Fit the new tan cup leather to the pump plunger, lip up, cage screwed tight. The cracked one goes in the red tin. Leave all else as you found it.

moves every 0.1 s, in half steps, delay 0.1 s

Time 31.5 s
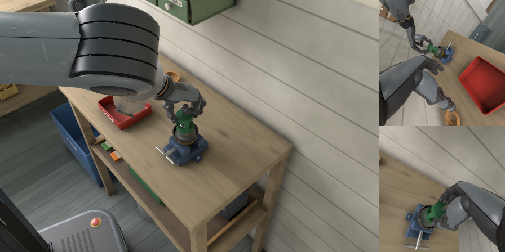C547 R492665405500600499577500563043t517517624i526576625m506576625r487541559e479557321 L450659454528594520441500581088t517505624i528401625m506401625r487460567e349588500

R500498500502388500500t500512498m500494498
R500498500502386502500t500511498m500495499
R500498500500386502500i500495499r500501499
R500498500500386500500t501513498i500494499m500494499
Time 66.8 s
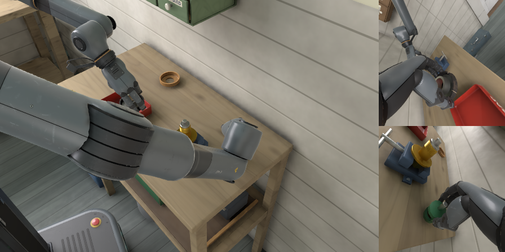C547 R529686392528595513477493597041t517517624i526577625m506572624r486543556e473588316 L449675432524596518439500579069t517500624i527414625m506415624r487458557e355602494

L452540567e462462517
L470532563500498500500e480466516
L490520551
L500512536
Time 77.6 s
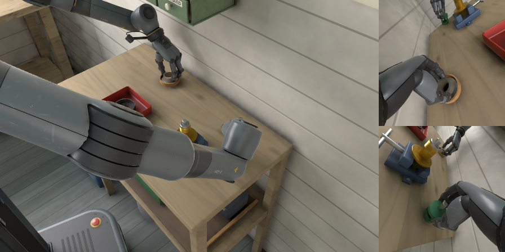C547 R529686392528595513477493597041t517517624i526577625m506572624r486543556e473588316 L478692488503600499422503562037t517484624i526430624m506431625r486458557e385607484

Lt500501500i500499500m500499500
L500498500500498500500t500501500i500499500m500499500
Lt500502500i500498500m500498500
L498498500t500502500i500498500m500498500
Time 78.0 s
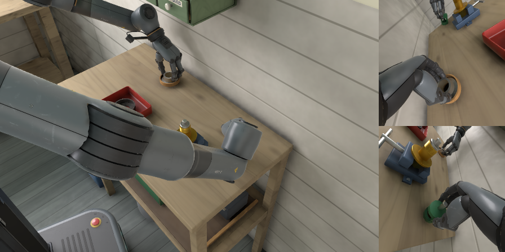C547 R529686392528595513477493597041t517517624i526577625m506572624r486543556e473588316 L478692488502600499422503562040t517486624i526429625m506430625r486458557e385607484

L498492500t500505500i501493500m500493500r500501502
L498486500t500510500i501488500m500486500r500501505
L500484500t500506500i501489500r500502506
L500486500t500502500r500501506
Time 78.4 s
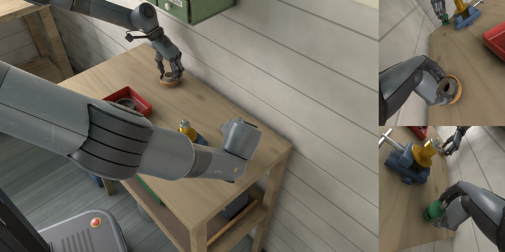C547 R529686392528595513477493597041t517517624i526577625m506572624r486543556e473588316 L478690488502600499421503562056t517492624i527420625m506420625r487459560e384606486

Lt500498500r500501505
L498496500r500500504
hold
hold
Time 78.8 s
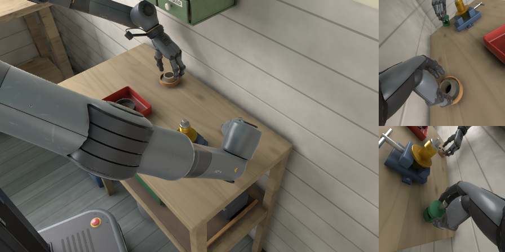C547 R529686392528595513477493597041t517517624i526577625m506572624r486543556e473588316 L478689488503600499422503562060t517492624i527415625m506415625r487460566e384606486

L500500500504500499500t500503500i500497500m500497500
L498500500509500495500t500508500i501491500m500491500
L496500498518500488500t500514500i501488500m500486500
L494500497522500485500i501489500
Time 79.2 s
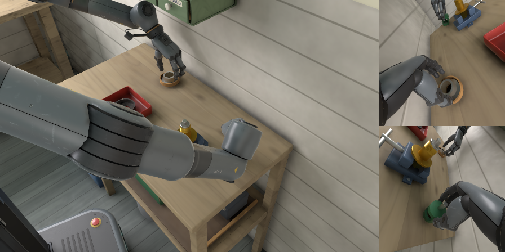C547 R529686392528595513477493597041t517517624i526577625m506572624r486543556e473588316 L478689488505600503421502562070t517496624i528410625m506410625r487460567e380605488

L492500497524500485500
L494500497522500485500
L496504498516500488500
L498510498511500493500
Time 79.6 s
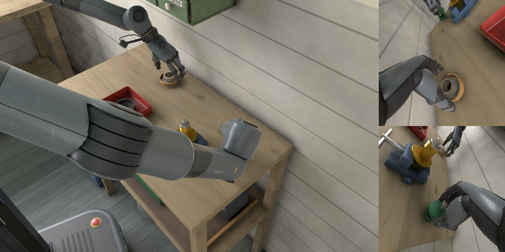C547 R529686392528595513477493597041t517517624i526577625m506572624r486543556e473588316 L477689488516597520421501562089t516506624i528401625m506401625r487460567e374604491

L498522498
L500532498
L500530500
L498520500
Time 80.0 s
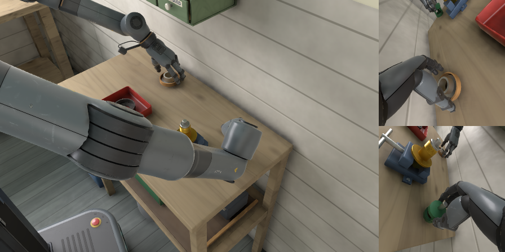C547 R529686392528595513477493597041t517517624i526577625m506572624r486543556e473588316 L477695488518596523422500562089t516506624i528401625m506401625r487460567e375607488

L498510500
hold
hold
Lt500498500i500503500m500502500
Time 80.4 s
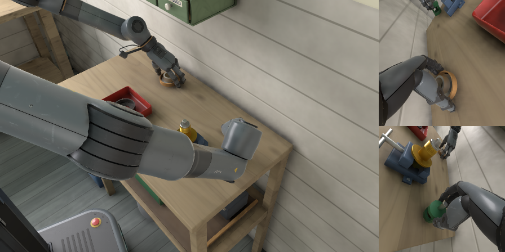C547 R529686392528595513477493597041t517517624i526577625m506572624r486543556e473588316 L477696488518596523421500562087t517505624i528402625m506402625r487460567e375608487

Rt502518496i499486497m500497499 Lt500496500i500505500m500504500
Lt500496500m500504500
Lt500497500i500505500m500504500
Lt500497500i499505500m500505500
Lt500497500i499505500
Lt500497500i499506500m500505500
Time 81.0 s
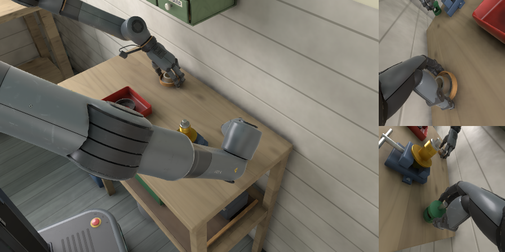C547 R529686392528595513477493597041t517517623i526577625m506572624r486543556e473588316 L477696488518596523422500562077t517500624i528407625m506407625r487460567e375608487

Lt500497500i499506500m500505500
Lt500502500i499506501m500505500
Lt500501500i500502501m500500499
Lt500494500i500504500m500502499r500500499
Lt500486501i500507500m500505500r500500497
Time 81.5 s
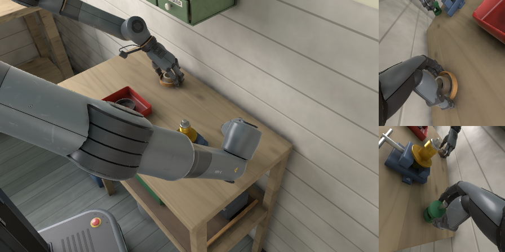C547 R529686392528595513477493597041t517517623i526577625m506572624r486543556e473588316 L477696488518596523422500562072t517500624i527411625m506411624r487460566e375608487

Lt500483501i499509500m500507500
L500496502m500508499r500500497
L500490502t501485500i499510500m500509499r500500497
L502474500r500500497
